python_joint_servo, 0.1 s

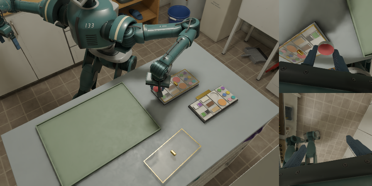R joints 49 82 -21 125 -78 116 -137, 310 -367 170, 0 0 -100, 0 -100 0, 110. L joints 72 120 -72 128 107 -102 26, 158 458 97, -28 -10 -95, 29 -96 1, 43. Torso joints 338. Base. Camera 812 702 958, -54 -28 -79, -47 88 0
right.servo_j([0.856, 1.432, -0.375, 2.186, -1.353, 2.019, -2.394])
right.gripper.move(0.110)
left.servo_j([1.263, 2.103, -1.260, 2.238, 1.866, -1.776, 0.462])
left.gripper.move(0.043)
torso.move(0.338)
base.move(0.000, 0.000, 0.000)

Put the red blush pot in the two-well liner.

right.servo_j([0.858, 1.429, -0.374, 2.186, -1.354, 2.022, -2.392])
left.servo_j([1.177, 2.228, -1.254, 2.108, 1.840, -1.748, 0.202])
left.gripper.move(0.034)
